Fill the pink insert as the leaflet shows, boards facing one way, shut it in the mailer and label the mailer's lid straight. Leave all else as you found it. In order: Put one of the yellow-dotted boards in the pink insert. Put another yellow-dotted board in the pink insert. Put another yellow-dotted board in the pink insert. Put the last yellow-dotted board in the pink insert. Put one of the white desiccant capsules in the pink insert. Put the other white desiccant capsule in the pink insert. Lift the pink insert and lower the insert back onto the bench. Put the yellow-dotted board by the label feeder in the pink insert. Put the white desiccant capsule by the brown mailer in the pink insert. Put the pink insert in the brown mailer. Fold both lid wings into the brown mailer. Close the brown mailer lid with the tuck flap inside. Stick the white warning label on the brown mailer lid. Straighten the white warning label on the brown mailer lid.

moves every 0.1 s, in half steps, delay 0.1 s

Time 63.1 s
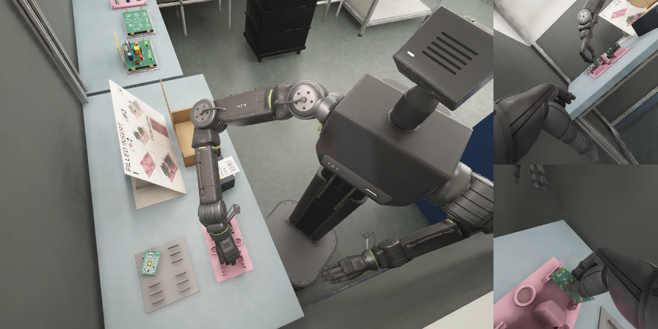C559 R503725299502600498548497412000t513534604i518544605m503545605r489541602l477541592e482657389 L588731290455588488584547528080t513510603i518411604m503410605r489410602l476412586e691669321

R502530502
hold
hold
hold
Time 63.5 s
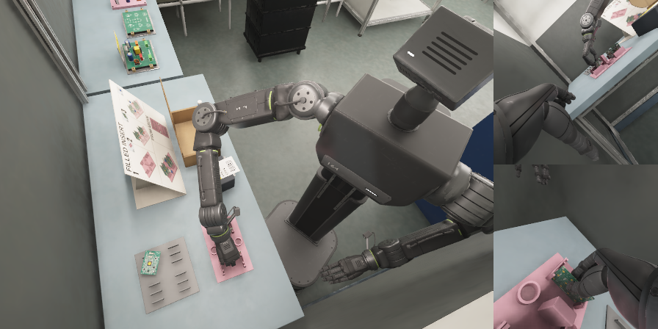C559 R503730300502600498548497412000t513534604i518544605m503545605r489541602l477541592e483659388 L588731290455588488584547528080t513510603i518411604m503410605r489410602l476412586e691669321

hold
R502498500t499508497i499494497m500499500r500499500
R502496500t500503499i500498499m500499500
Rt500499500i500501500m500501500r500501500l500501500
R500490500t500499500l500502500
R496466501502504500500t500498500i500502500m500503500r500503500l500503500
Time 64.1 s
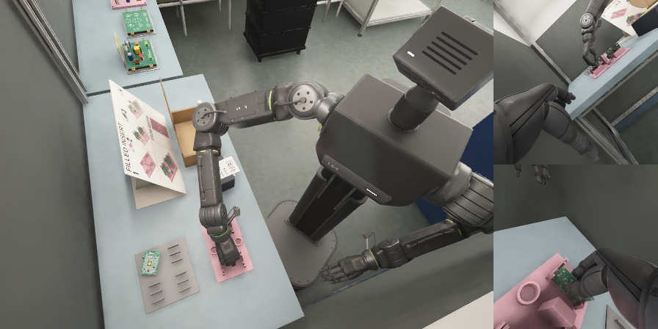C559 R503730299502600498548497412000t513533605i518545605m503545605r489541603l477542592e483659388 L588731290455588488584547528080t513510603i518411604m503410605r489410602l476412586e691669321

R490438500502510500500t500498500i500502500m500503500r500503500l500503500
R475434498502522500500t500494500i500507500m500506500r500507500l500505500
R461446496502534498500t500490500i500512500m500511500r500517501l499514500
R446464494502542498500t500485500i500516500m500513500r500519500l498518500
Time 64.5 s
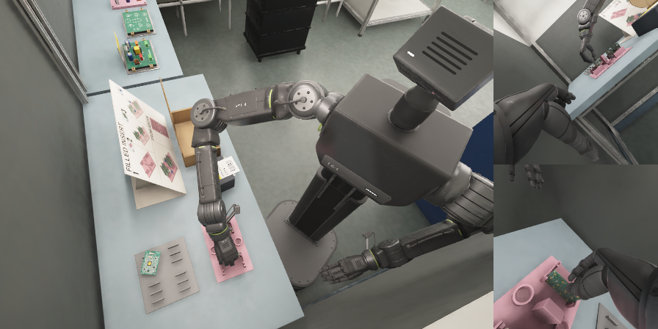C559 R502723299502600498544497410006t513530605i518547605m503548605r489545603l478545592e482656390 L588731290455588488584547528080t513510603i518411604m503410605r489410602l476412586e691669321

R442474493500548500500t500482500i500518500m500514500r500520499l499520500
R438482493500548500500t500481500i500518500m500516501r501513499l499518500
R438488493500550500500t500482500i500517500m500518501r500516500l500518498
R438492493500548500500m500514500r500513500l501512498
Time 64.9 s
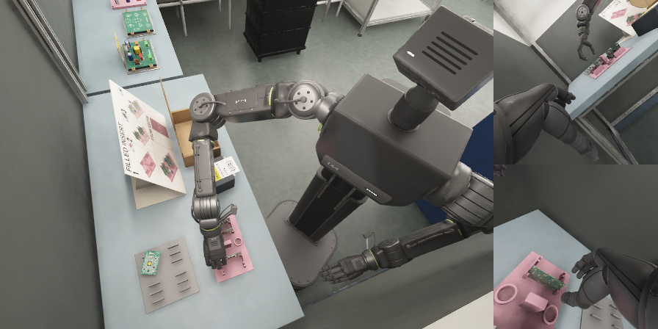C559 R492718298502600498520498402043t513511605i518568605m503565605r489567602l476568592e481654392 L588731290455588488584547528080t513510603i518411604m503410605r489410602l476412586e691669321

R440494493500550502500
R440496493500548502500l501503499
R440496491500550502500
R440498493502548502500m500501500
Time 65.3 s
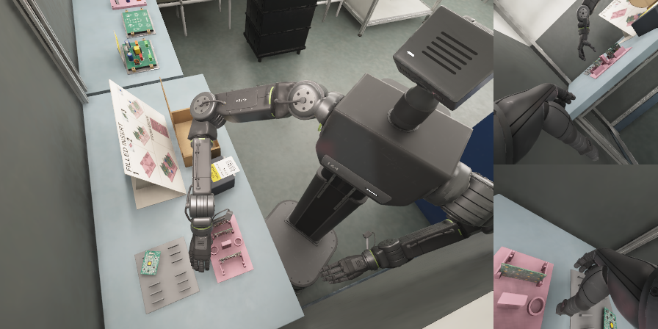C559 R482717297502600498492498400067t513499605i518579605m503579605r489580602l477580590e482655393 L588731290455588488584547528080t513510603i518411604m503410605r489410602l476412586e691669321

R442498493500548500500e502508488
R442500493500548502500
R442500493500550502500
R442500493502550502500
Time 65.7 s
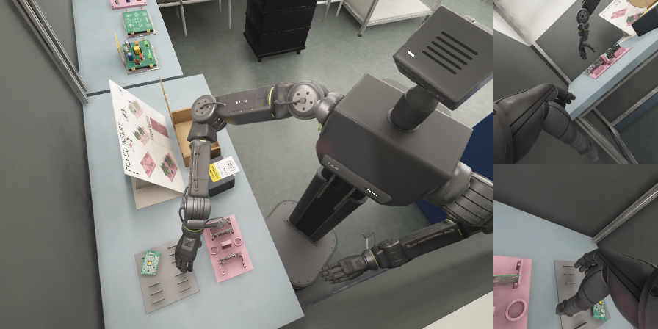C559 R472717295502600498466499406068t513499605i518579605m503579605r489580602l477581590e482656391 L588731290455588488584547528080t513510603i518411604m503410605r489410602l476412586e691669321

R442500493502550502500
R442500493500548500500
R442500493500548502500
R442502493500548502500
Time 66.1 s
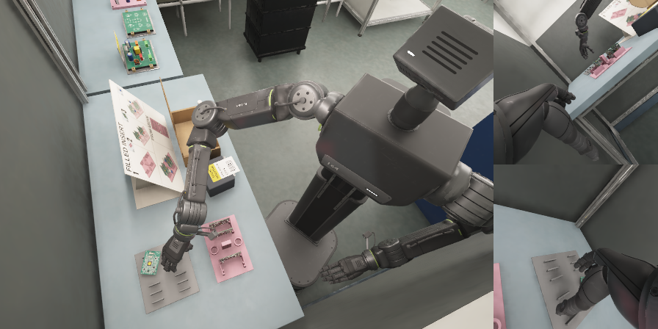C559 R462717294501600499441500419068t513499605i518579605m503579605r489580602l477581590e483659387 L588731290455588488584547528080t513510603i518411604m503410605r489410602l476412586e691669321

R440502493502550502500
R440504493502550502500
R440506493502548502500
R440510493500548502500
